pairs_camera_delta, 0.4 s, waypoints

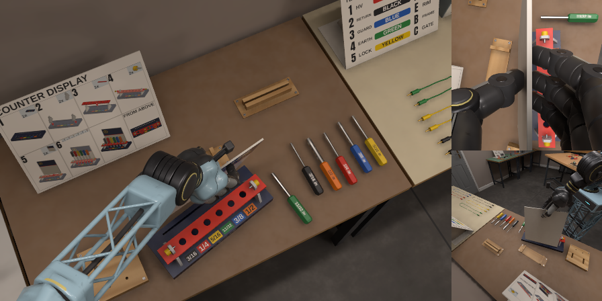R -21 51 1233, 29 0 96, 57 80 -18, 0, tips 0 -13 175, 30 10 177, 0 10 178, -30 9 178. Base. Camera 2275, 1 -39 -92

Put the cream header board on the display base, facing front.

position x=-6 y=+30 z=+0 rotation rx=-0.2 ry=+0.8 rz=-0.4 thumb thumb_x=+0 thumb_y=+20 thumb_z=-10 index index_x=+0 index_y=-10 index_z=-5 middle middle_x=+0 middle_y=-10 middle_z=-5 ring ring_x=+0 ring_y=-12 ring_z=-5 | base forward=+0 left=+0 turn_left=+0.0
